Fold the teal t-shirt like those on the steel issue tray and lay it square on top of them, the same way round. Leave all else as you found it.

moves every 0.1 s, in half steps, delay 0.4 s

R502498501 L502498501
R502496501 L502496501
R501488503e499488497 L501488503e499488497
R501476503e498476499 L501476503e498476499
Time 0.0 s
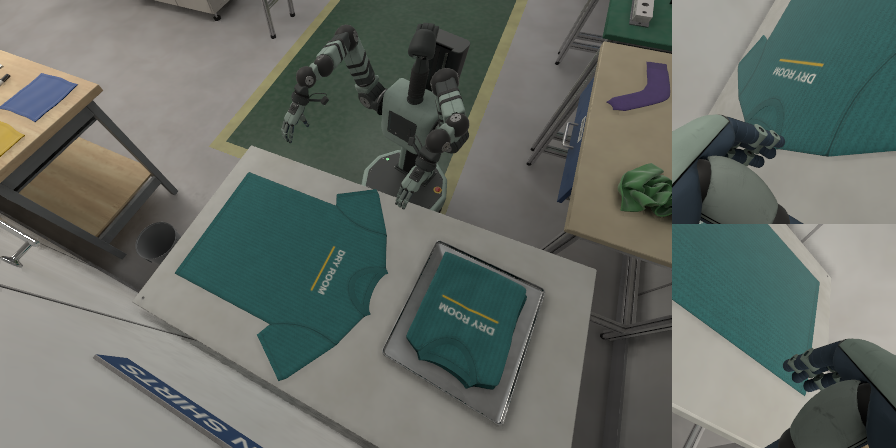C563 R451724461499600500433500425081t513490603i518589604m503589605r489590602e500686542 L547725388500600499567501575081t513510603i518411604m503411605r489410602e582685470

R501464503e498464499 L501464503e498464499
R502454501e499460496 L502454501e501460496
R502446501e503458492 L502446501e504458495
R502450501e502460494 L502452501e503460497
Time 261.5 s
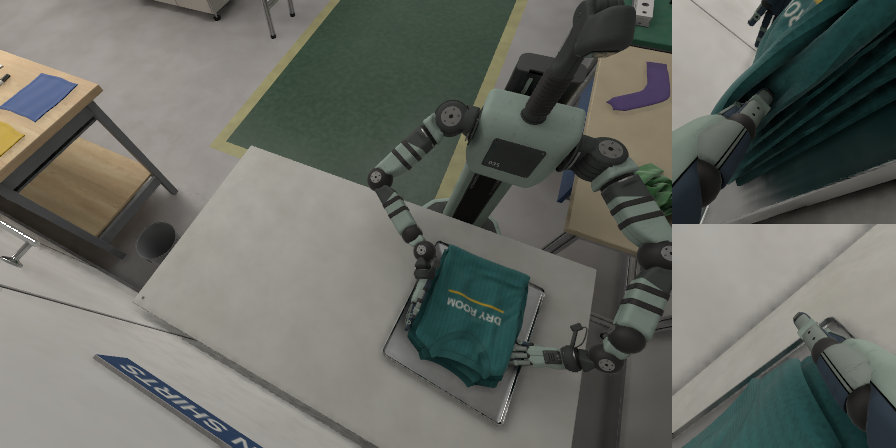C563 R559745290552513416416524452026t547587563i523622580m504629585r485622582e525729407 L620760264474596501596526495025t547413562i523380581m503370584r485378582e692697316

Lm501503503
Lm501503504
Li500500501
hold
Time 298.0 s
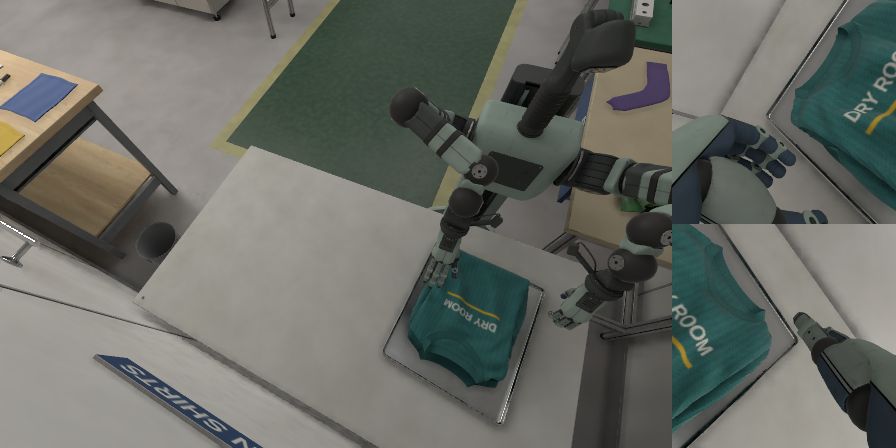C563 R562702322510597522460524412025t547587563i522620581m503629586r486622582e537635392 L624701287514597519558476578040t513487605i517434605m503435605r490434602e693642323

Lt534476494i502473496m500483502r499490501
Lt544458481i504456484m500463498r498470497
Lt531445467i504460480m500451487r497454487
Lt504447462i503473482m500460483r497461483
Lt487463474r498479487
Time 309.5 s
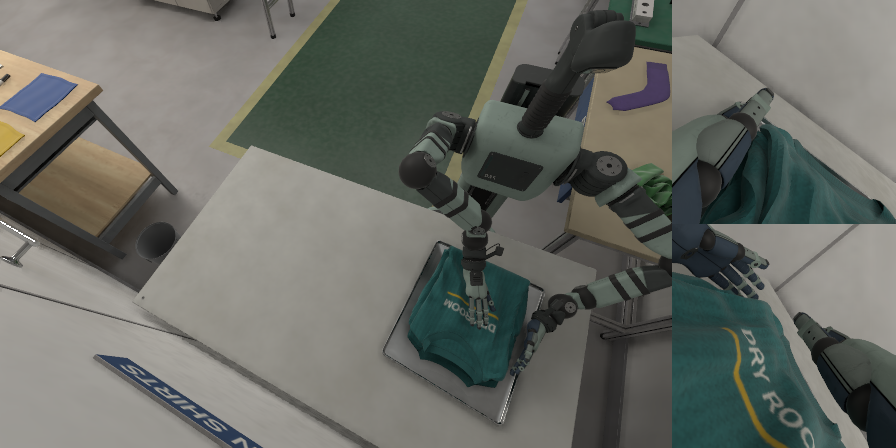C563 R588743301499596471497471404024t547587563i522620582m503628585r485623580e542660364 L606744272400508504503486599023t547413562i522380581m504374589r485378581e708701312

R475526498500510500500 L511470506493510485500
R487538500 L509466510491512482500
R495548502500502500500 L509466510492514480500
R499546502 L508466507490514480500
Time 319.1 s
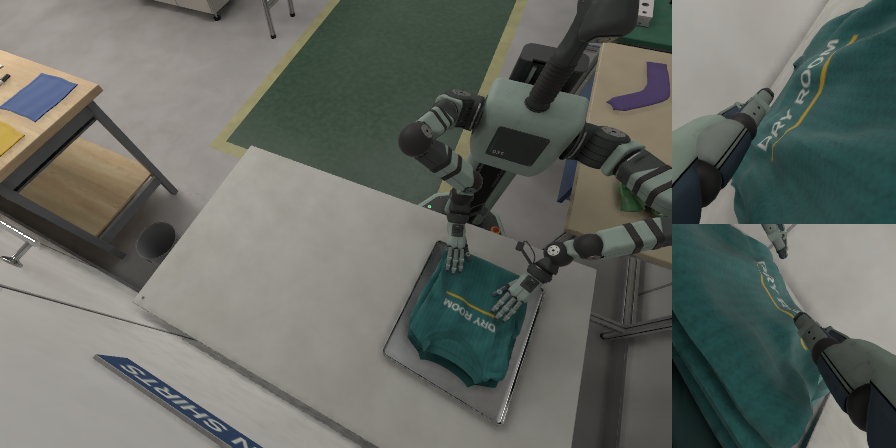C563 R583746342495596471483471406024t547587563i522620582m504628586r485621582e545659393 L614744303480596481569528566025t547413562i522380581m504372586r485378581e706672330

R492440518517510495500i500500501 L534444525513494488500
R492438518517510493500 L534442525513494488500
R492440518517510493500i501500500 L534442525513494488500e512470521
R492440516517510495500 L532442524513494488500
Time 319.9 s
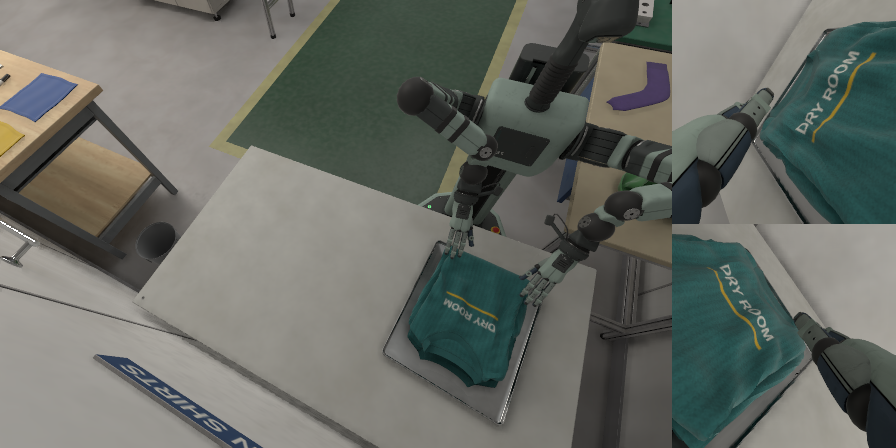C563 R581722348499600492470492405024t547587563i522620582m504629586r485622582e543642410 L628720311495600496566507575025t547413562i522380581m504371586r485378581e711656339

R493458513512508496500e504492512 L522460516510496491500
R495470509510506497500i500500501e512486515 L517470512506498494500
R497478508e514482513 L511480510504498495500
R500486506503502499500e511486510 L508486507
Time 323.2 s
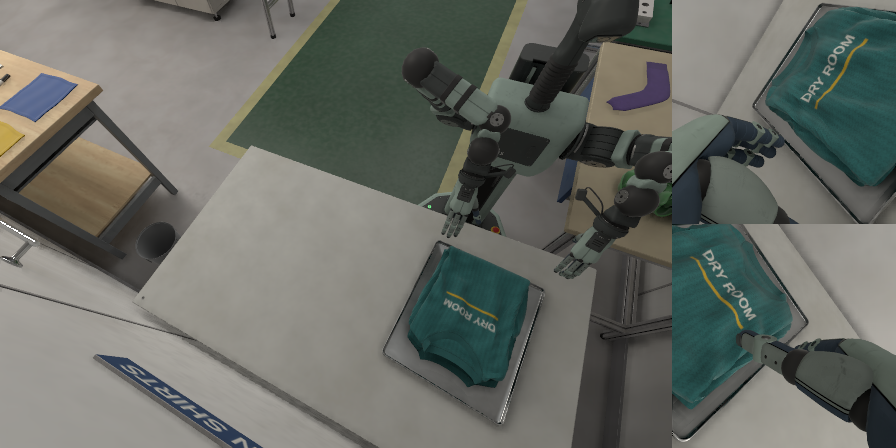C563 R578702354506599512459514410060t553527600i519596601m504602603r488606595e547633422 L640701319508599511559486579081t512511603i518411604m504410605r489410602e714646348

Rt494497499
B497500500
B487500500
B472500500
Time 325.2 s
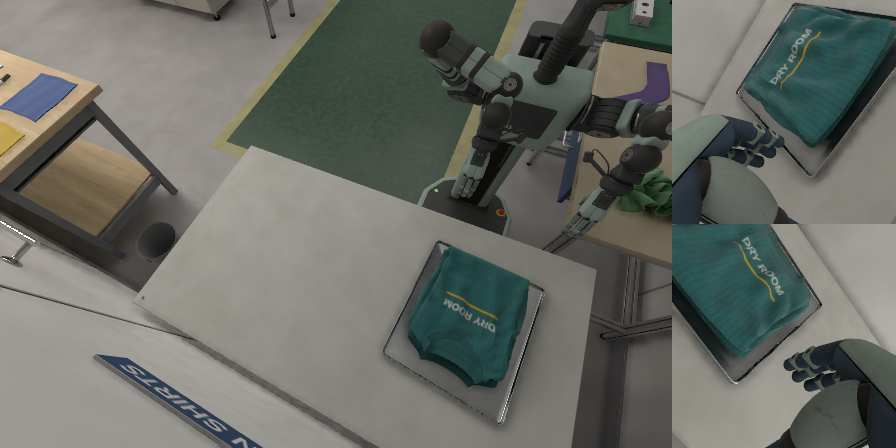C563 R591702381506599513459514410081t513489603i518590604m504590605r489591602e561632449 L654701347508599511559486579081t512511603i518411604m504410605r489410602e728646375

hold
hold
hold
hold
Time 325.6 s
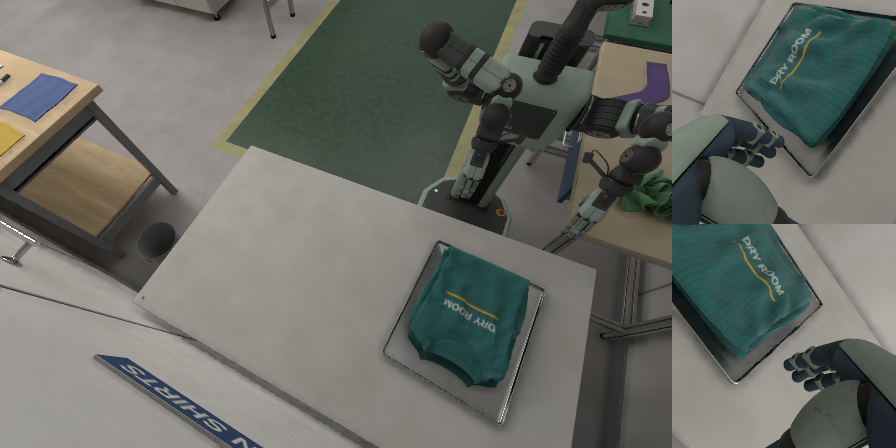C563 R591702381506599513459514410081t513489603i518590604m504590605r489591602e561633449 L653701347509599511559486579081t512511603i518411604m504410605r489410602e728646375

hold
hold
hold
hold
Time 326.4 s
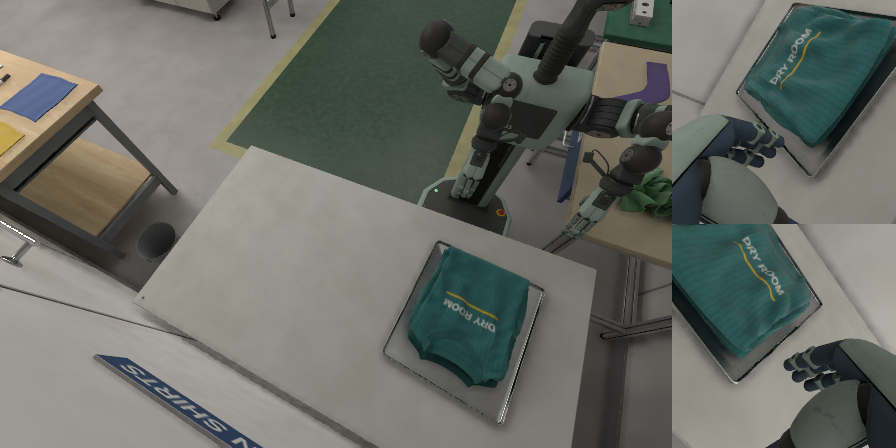C563 R591702381506599513459514410081t513489603i518590604m504590605r489591602e561633449 L654701347509599511559486579081t512511603i518411604m504410605r489410602e728646375

hold
hold
hold
hold
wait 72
done
